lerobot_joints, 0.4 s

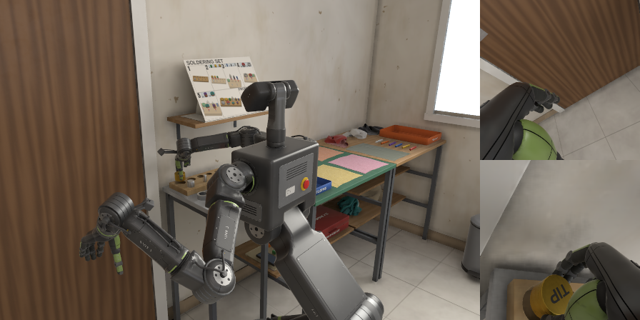R joints 89 11 -96 64 -135 84 -88, 668 -105 70, 13 -10 -99, 81 -56 17, 45, tips 15 12 125, 24 73 125, 6 71 125, -10 43 56, -22 42 51. L joints -48 42 94 114 90 -98 -24, 157 569 124, 0 0 -100, -100 0 0, 96, tips 15 12 123, 21 -106 124, 4 -106 125, -13 -107 122, -28 -104 102. Torso joints 323. Base. Camera -716 1004 711, 63 -71 -31, -75 -67 0
{"right_j1.pos": 89.3, "right_j2.pos": 11.1, "right_j3.pos": -96.2, "right_j4.pos": 63.7, "right_j5.pos": -134.7, "right_j6.pos": 84.0, "right_j7.pos": -88.0, "right_grip.pos": 47, "right_thumb_x.pos": 14.6, "right_thumb_y.pos": 11.9, "right_thumb_z.pos": 124.7, "right_index_x.pos": 23.7, "right_index_y.pos": 72.6, "right_index_z.pos": 125.5, "right_middle_x.pos": 5.8, "right_middle_y.pos": 71.2, "right_middle_z.pos": 125.1, "right_ring_x.pos": -10.2, "right_ring_y.pos": 42.8, "right_ring_z.pos": 56.1, "right_little_x.pos": -21.8, "right_little_y.pos": 41.7, "right_little_z.pos": 51.0, "left_j1.pos": -48.0, "left_j2.pos": 41.8, "left_j3.pos": 94.2, "left_j4.pos": 114.1, "left_j5.pos": 89.7, "left_j6.pos": -98.3, "left_j7.pos": -24.3, "left_grip.pos": 100, "left_thumb_x.pos": 15.0, "left_thumb_y.pos": 12.0, "left_thumb_z.pos": 123.1, "left_index_x.pos": 21.1, "left_index_y.pos": -105.6, "left_index_z.pos": 124.2, "left_middle_x.pos": 4.0, "left_middle_y.pos": -106.2, "left_middle_z.pos": 125.3, "left_ring_x.pos": -12.6, "left_ring_y.pos": -106.9, "left_ring_z.pos": 121.5, "left_little_x.pos": -28.1, "left_little_y.pos": -104.4, "left_little_z.pos": 102.2, "t1.pos": 323.2, "forward.pos": 0.0, "left.pos": 0.0, "turn_left.pos": 0.0}

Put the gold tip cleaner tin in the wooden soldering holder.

{"right_j1.pos": 88.4, "right_j2.pos": 10.3, "right_j3.pos": -95.1, "right_j4.pos": 59.9, "right_j5.pos": -132.2, "right_j6.pos": 82.3, "right_j7.pos": -90.9, "right_grip.pos": 31, "right_thumb_x.pos": 14.9, "right_thumb_y.pos": 28.8, "right_thumb_z.pos": 122.8, "right_index_x.pos": 22.9, "right_index_y.pos": 65.4, "right_index_z.pos": 124.3, "right_middle_x.pos": 6.5, "right_middle_y.pos": 63.0, "right_middle_z.pos": 123.1, "right_ring_x.pos": -10.5, "right_ring_y.pos": 42.3, "right_ring_z.pos": 55.9, "right_little_x.pos": -21.3, "right_little_y.pos": 41.3, "right_little_z.pos": 51.3, "left_j1.pos": -48.0, "left_j2.pos": 41.7, "left_j3.pos": 94.2, "left_j4.pos": 114.1, "left_j5.pos": 89.7, "left_j6.pos": -98.3, "left_j7.pos": -24.3, "left_grip.pos": 100, "left_thumb_x.pos": 15.0, "left_thumb_y.pos": 11.9, "left_thumb_z.pos": 123.1, "left_index_x.pos": 21.1, "left_index_y.pos": -105.6, "left_index_z.pos": 124.2, "left_middle_x.pos": 4.0, "left_middle_y.pos": -106.2, "left_middle_z.pos": 125.3, "left_ring_x.pos": -12.6, "left_ring_y.pos": -106.9, "left_ring_z.pos": 121.5, "left_little_x.pos": -28.1, "left_little_y.pos": -104.4, "left_little_z.pos": 102.2, "t1.pos": 323.2, "forward.pos": 0.0, "left.pos": 0.0, "turn_left.pos": 0.0}
